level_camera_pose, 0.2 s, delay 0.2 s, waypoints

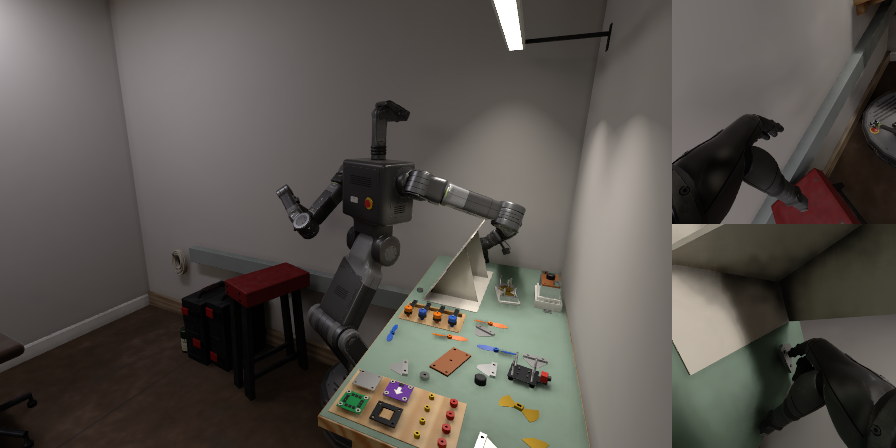R 653 600 1604, 8 87 49, -99 2 14, 72, tips 15 -12 123, 15 106 123, 6 43 74, -10 40 66, -21 39 59. L -167 510 1874, 0 100 0, -84 0 -54, 96, tips 15 12 123, 21 -106 124, 4 -106 125, -13 -107 122, -28 -104 102. Base. Camera 1463, 0 25 97, 100 0 0
R663650651508587549401502514072t500500500i500500500m500500500r500500500l500500500 L458627719500600500416500446096t500500500i500500500m500500500r500500500l500500500 B500500500

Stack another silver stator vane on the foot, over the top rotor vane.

R671650647509587549401502515071i500499500m500500499 L458627718
